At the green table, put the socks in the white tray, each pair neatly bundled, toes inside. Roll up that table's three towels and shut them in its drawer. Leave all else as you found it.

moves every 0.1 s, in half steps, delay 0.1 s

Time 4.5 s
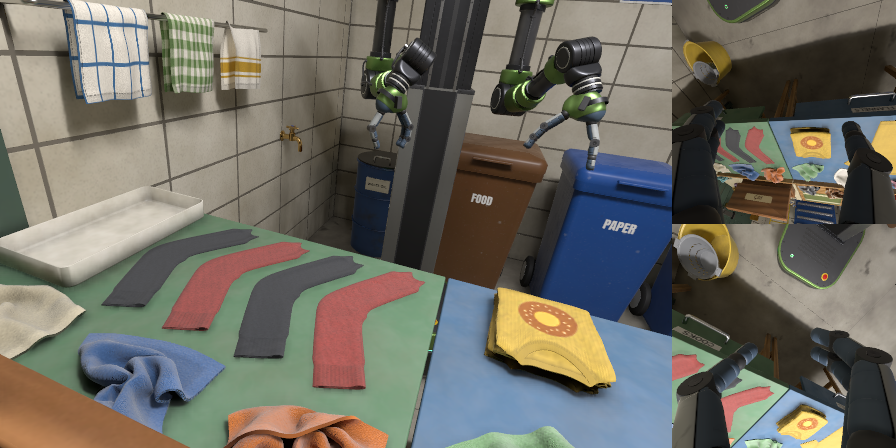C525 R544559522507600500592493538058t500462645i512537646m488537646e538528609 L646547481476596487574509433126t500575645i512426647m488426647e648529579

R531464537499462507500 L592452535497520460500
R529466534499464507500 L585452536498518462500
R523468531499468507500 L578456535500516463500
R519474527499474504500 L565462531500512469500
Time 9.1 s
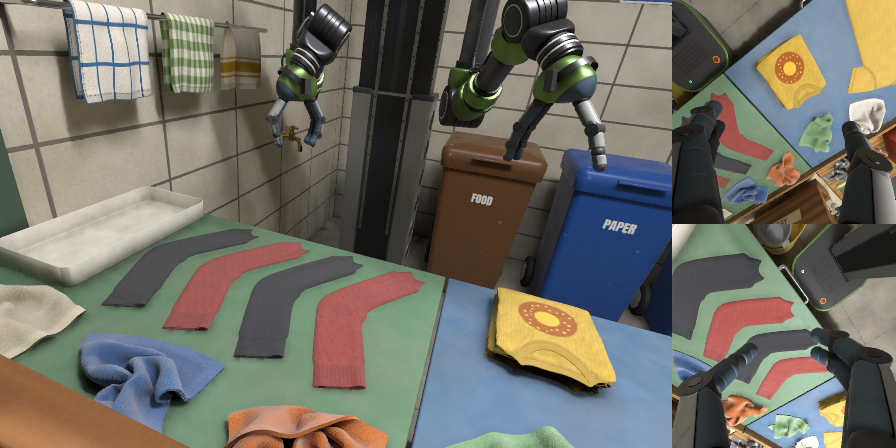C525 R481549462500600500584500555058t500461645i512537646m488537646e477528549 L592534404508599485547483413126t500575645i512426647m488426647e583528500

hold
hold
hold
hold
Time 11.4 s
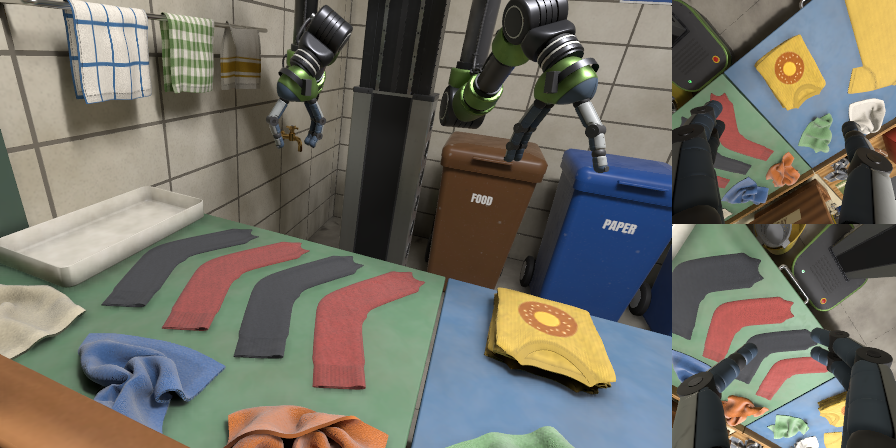C525 R481551461500600500584500555058t500461645i512537646m488537646e477530548 L592536404508599485547483413126t500575645i512426647m488426647e583531500

R499564503e498552505 L499564503e500552509
R501562502e499554503 L501562502e501554506
R501558502e499554503 L501558502e500554504
R501554502e500554500 L501554502e500554500
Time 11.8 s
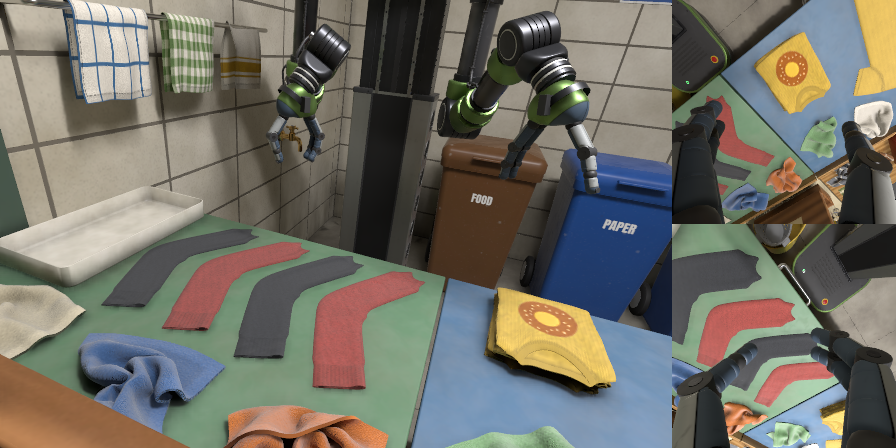C525 R481560461500600500584500555058t500461645i512537646m488537646e477538549 L592545404508599485547483413126t500575645i512426647m488426647e583539501

R501554502e500554500 L499554503e500554500
R499554503e500556500 L499554503e500556500
R499554503e500556500 L499554503e500556500
R499552503e500556500 L501552502e499556498
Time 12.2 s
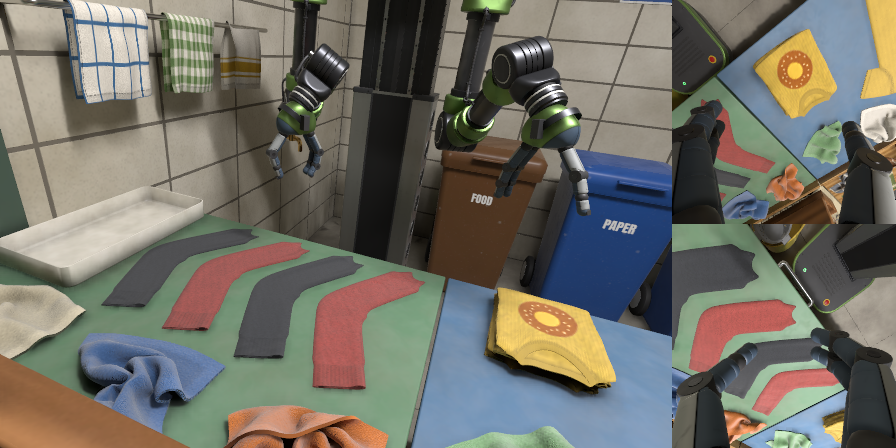C525 R481569461500600500584500555058t500462645i512537646m488537646e477547549 L592554404508599485547483413126t500575645i512426647m488426647e583548501

R501552502e500556500 L501552502e500556500
R501552502e500556500 L501552502e500556500
R501550502e501556497 L501550502e499556498
R501542502e502556495 L501542502e500556491
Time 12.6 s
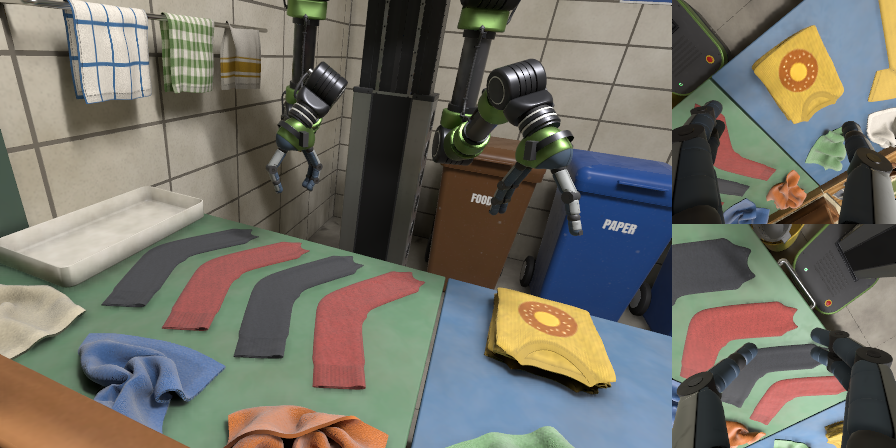C525 R481578461500600500584500555058t500461645i512537646m488537646e477556549 L592563404508599485547483413126t500575645i512426647m488426647e583557501

R501528502e502542495 L499528503e500542491
hold
hold
hold
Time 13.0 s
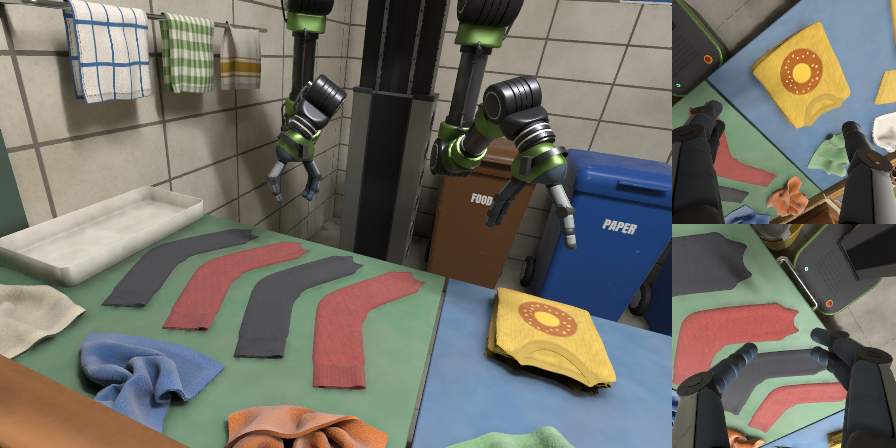C525 R481583461500600500584500555058t500462645i512537646m488537646e477561548 L592568404508599485547483413126t500575645i512426647m488426647e583562500

R499502503t500501500i500499500m500499500
R498512501t500503500i500498500m500498500
R497526499t500514498i500489499m500489499
R496548493t500502500i500498500m500498500 L501498502
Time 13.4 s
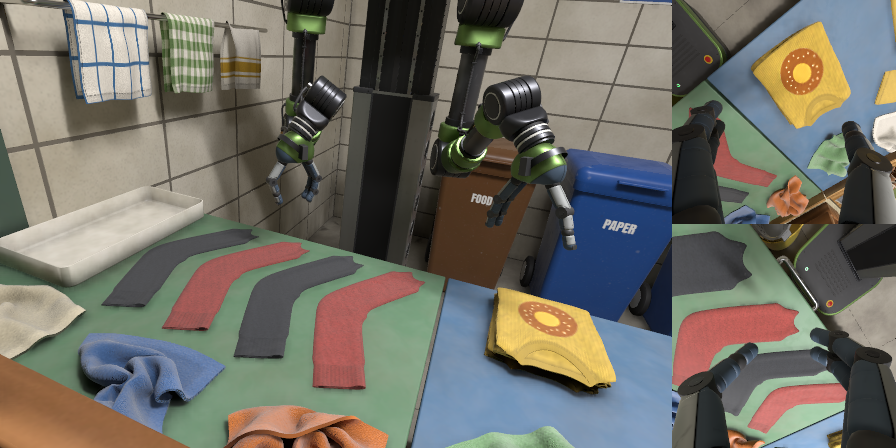C525 R481584461500600500584500555052t500466645i512534646m488534646e477561549 L592568404508599485547483413126t500575645i512426647m488426647e583562500

R494566489500502500500t500514497i500488498m500488498
R493580486t500496502i500502501m500502501
R492586484
R492588484500502500500t500493502i500505501m500505501
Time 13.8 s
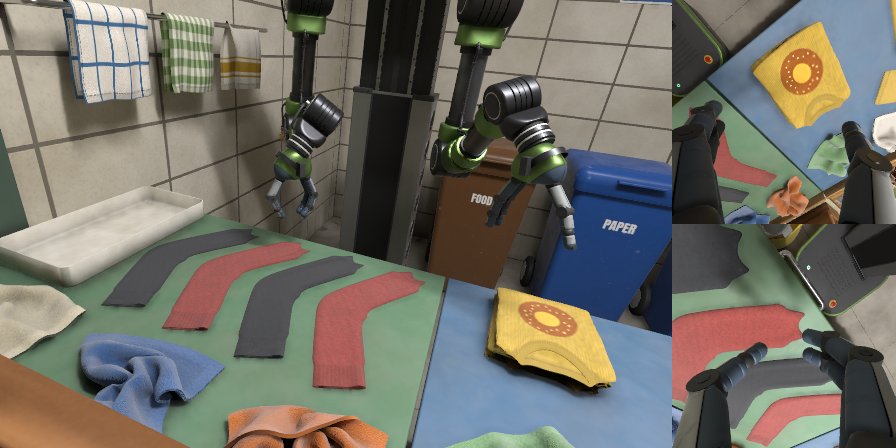C525 R480596459500600500584500554045t500469645i512531646m488531646e477561550 L592568404508599485547483413126t500575645i512426647m488426647e583562500

R493586486
R494572488
R495554491
R498532496
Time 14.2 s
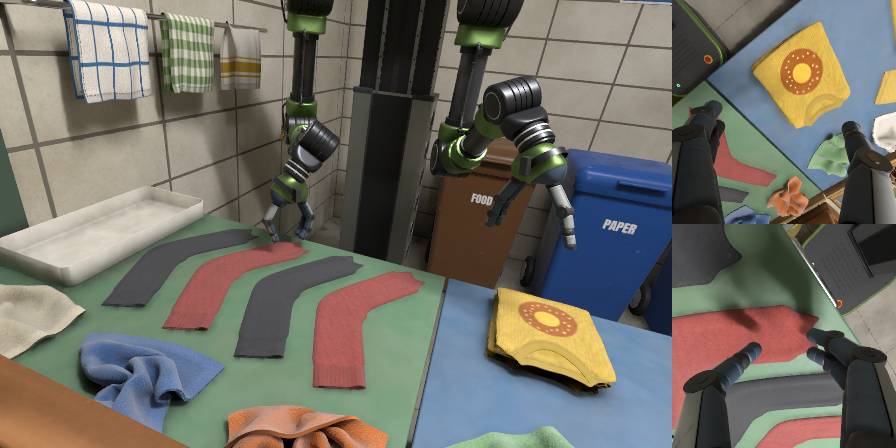C525 R478608456500600501584499554050t500466646i512533647m488533647e477561550 L592568404508599485547483413126t500575645i512426647m488426647e583562500

hold
hold
hold
hold
R500504500
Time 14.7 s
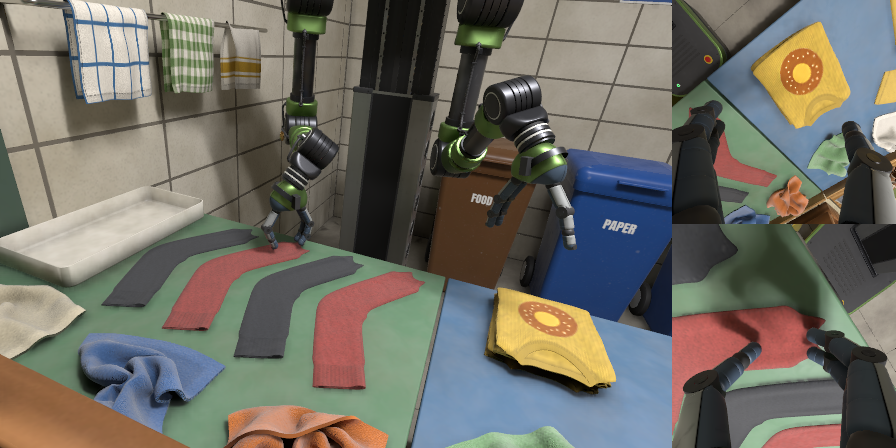C525 R478610456500600500584500554050t500466646i512533647m488533647e477561550 L592568404508599485547483413126t500575645i512426647m488426647e583562500

R500508500
hold
hold
hold
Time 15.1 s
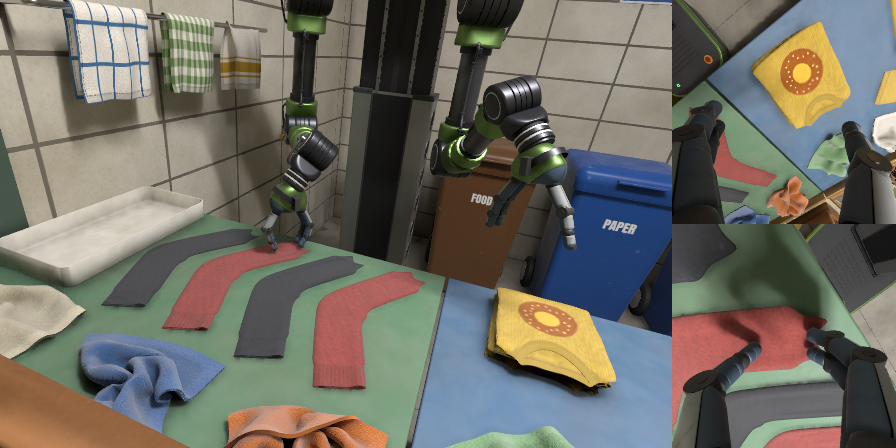C525 R478611456500600500584500554050t500466646i512533647m488533647e477561550 L592568404508599485547483413126t500575645i512426647m488426647e583562500

hold
R501502502
hold
R501504502
R499502503
hold
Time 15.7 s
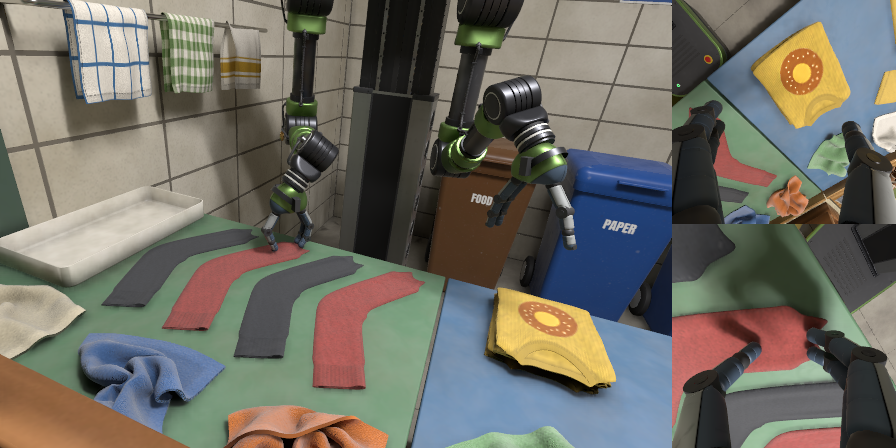C525 R478612456500600500584500554050t500466646i512533647m488533647e477561550 L592568404508599485547483413126t500575645i512426647m488426647e583562500

hold
hold
R501500502
R501502502
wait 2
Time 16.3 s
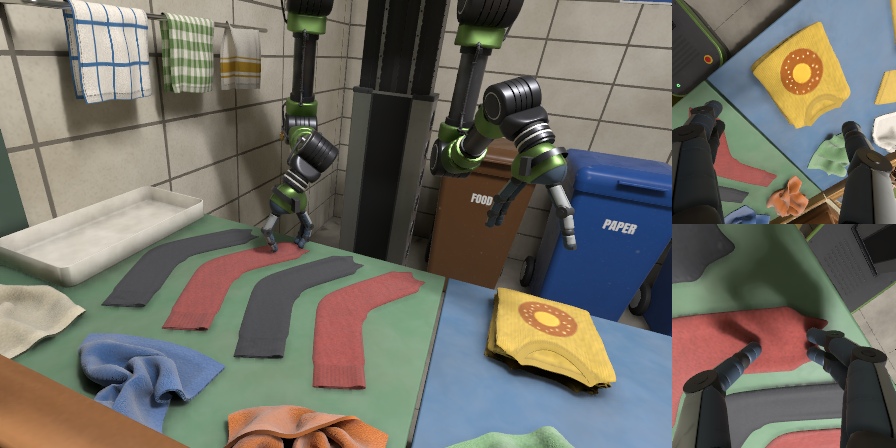C525 R478612456500600500584500554050t500466646i512533647m488533647e477561550 L592568404508599485547483413126t500575645i512426647m488426647e583562500

hold
R501502502
hold
R501502502
hold
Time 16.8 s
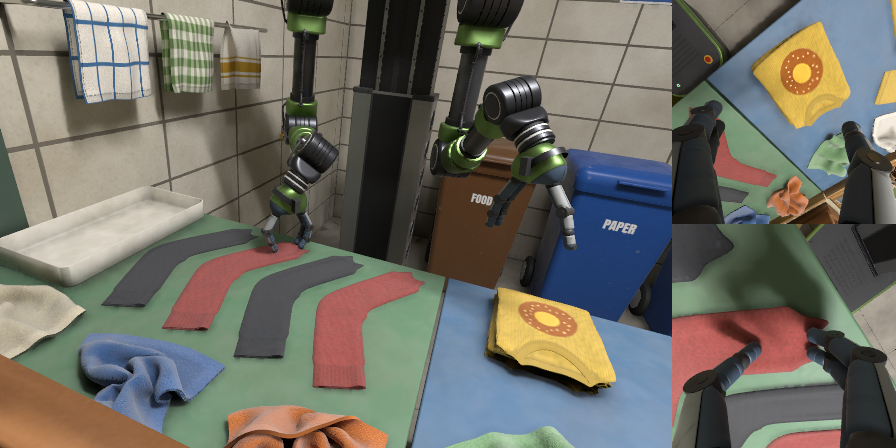C525 R478613456500600500584500554050t500466646i512533647m488533647e477561550 L592568404508599485547483413126t500575645i512426647m488426647e583562500

hold
R499502503
hold
R499502503
hold
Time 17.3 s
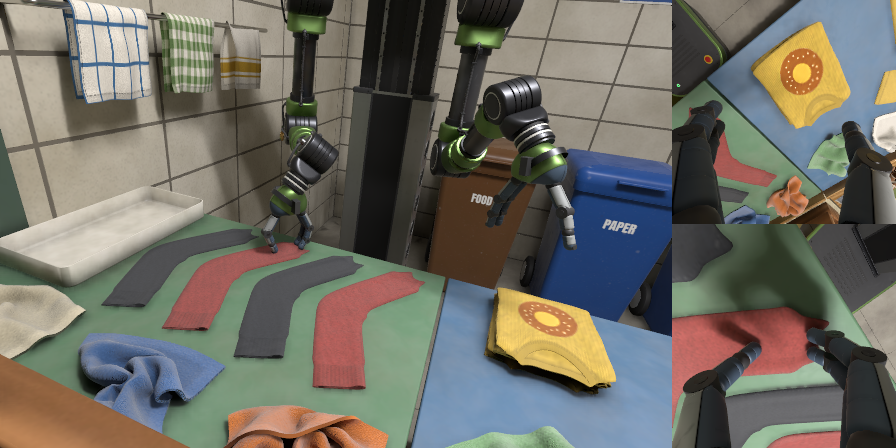C525 R478613456500600500584500554050t500466646i512533647m488533647e477561550 L592568404508599485547483413126t500575645i512426647m488426647e583562500

hold
R501502502
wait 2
Rt500505500i500496500m500496500
Ri500495500m500495500
Rt500505500
Rt500506500i500495500m500495500
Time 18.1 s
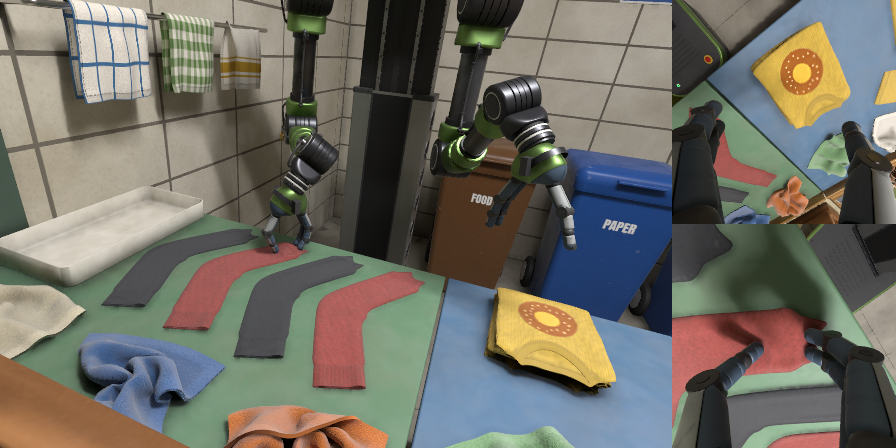C525 R478613456500600500584500554042t500470646i512529647m488529647e477561550 L592568404508599485547483413126t500575645i512426647m488426647e583562500

Rt500506500i500495500m500495500
Rt500506500i500495500m500495500
Rt500506500i500495500m500495500
Rt500505500i500495500m500495500
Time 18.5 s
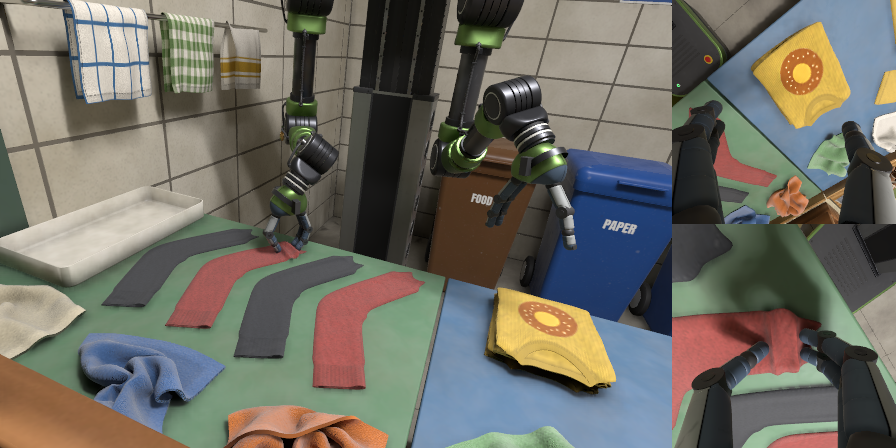C525 R478613456500600500584500554030t500476646i512524647m488524647e477561550 L592568404508599485547483413126t500575645i512426647m488426647e583562500

Rt500505500i500495500m500495500
Rt500505500i500495500m500495500
Rt500505500i500495500m500495500
Rt500505500i500495500m500495500
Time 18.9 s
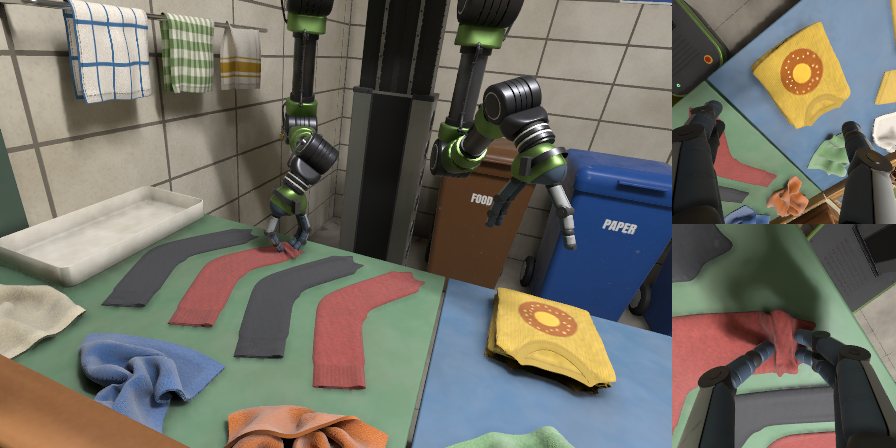C525 R478613456500600500584500554019t500482646i512518647m488518647e477561550 L592568404508599485547483413126t500575645i512426647m488426647e583562500

Rt500505500i500495500m500495500
Rt500505500i500495500m500495500
Rt500505500i500495500m500495500
Rt500505500i500495500m500495500
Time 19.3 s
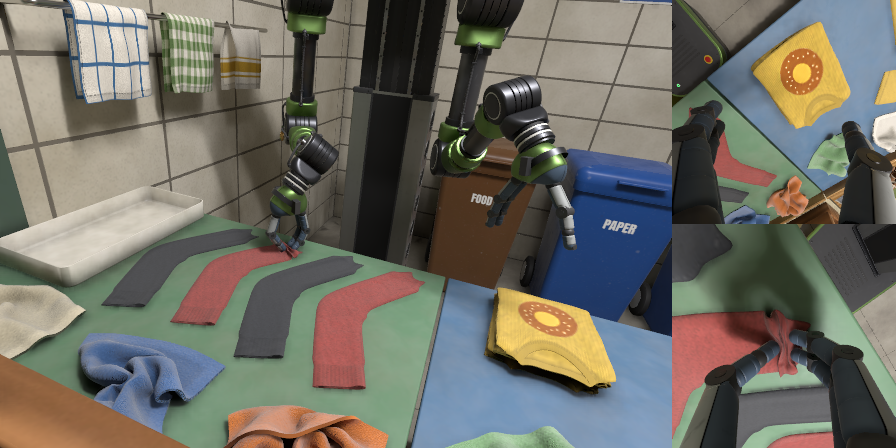C525 R478613456500600500584500554008t500488645i512513647m488513647e477561550 L592568404508599485547483413126t500575645i512426647m488426647e583562500

Rt500505500i500495500m500495500
Rt500505500i500495500m500495500
Rt500505500i500495500m500494500
Rt500505500i500494500m500494500
Rt500501499i500493499m500493499
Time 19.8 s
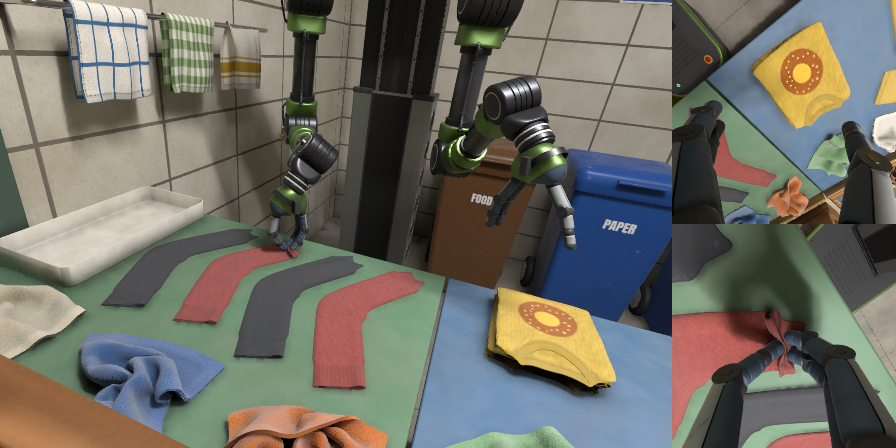C525 R478613456500600500584500554000t500492646i512509648m488509648e477561550 L592568404508599485547483413126t500575645i512426647m488426647e583562500

Ri500492499m500492499
Rt500510496i500492496m500492496
R498504501t500523488i500484491m500484491
Rt500533479i500476485m500476485
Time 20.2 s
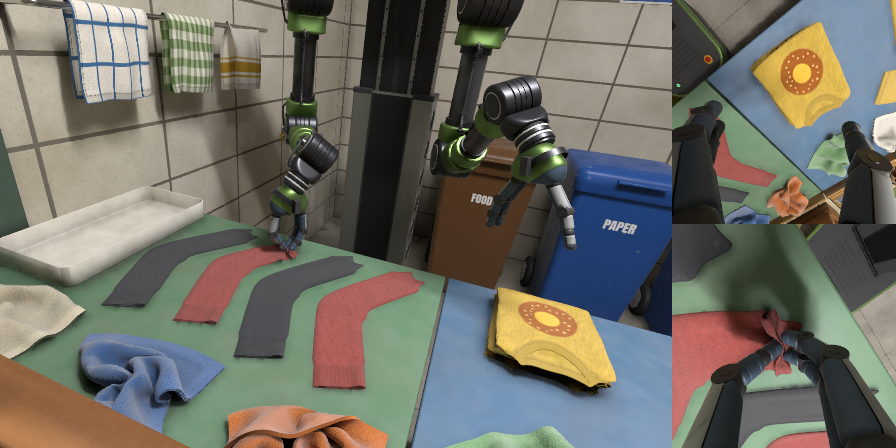C525 R478613456500600500584500554000t500492646i512506647m488505647e477561550 L592568404508599485547483413126t500575645i512426647m488426647e583562500

Rt500534477i500473484m500474484
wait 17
R498498501
R498496501
R497492499 L500498500
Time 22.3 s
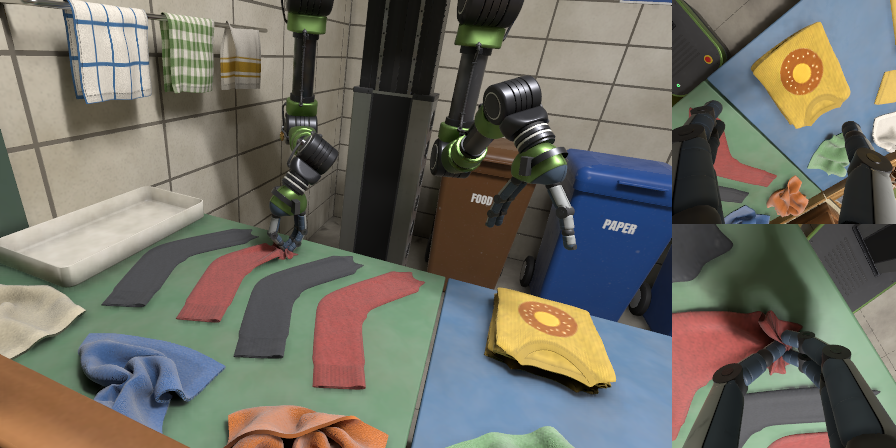C525 R478613456500600500584500554000t500493645i512506647m488505646e477561550 L592568404508599485547483413126t500575645i512426647m488426647e583562500

R494484497m500475485
R491478496 L501496497
R487470493 L501494497
R486462491 L503492496
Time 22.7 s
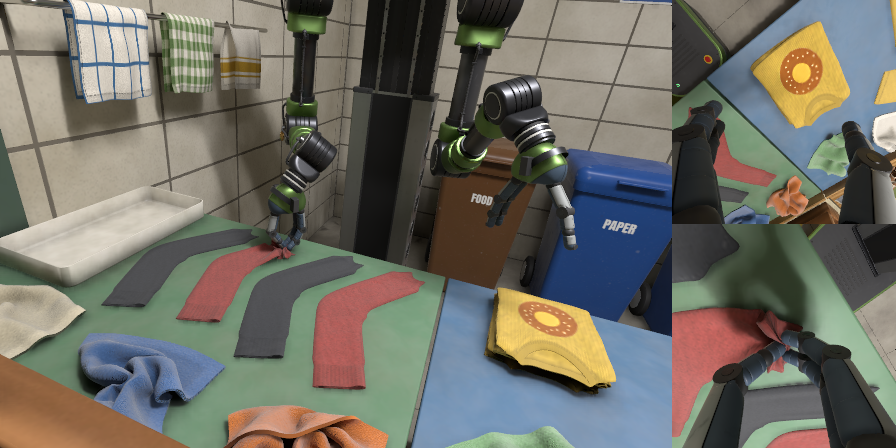C525 R477611455500600500584500554000t500493645i512506647m488504646e478561549 L592567403508599485547483413126t500575645i512426647m488426647e583562499

R482452487 L502492495500502500500
R478446484 L502492495
R473436482 L501490493
R468430478 L503490492
